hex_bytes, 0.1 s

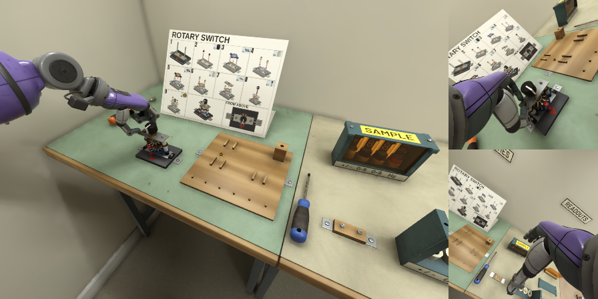R 189 -31 170, 0 100 0, 42 0 91, 96, tips 15 -12 123, 21 106 124, 4 106 125, -13 107 122. L -230 325 438, 3 100 3, -76 5 -65, 7, tips 18 -32 106, 18 -62 108, 6 -44 69, -10 -40 63. Base. Head 25 42. Camera 394, 0 67 74, 100 0 0

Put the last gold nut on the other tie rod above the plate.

8008008008008008000008008008008008008008008008008008008007F78087AE800800800EE68008008008008008008008007DC8007FF80F800800800800800
